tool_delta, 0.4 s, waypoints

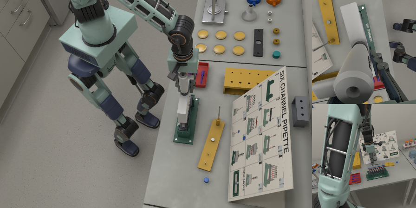R -8 871 603, 0 100 0, -98 0 20, 30. Base. Camera 1079, -11 85 52, 99 13 0

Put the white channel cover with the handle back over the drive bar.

R501499543500500500490 B500500500
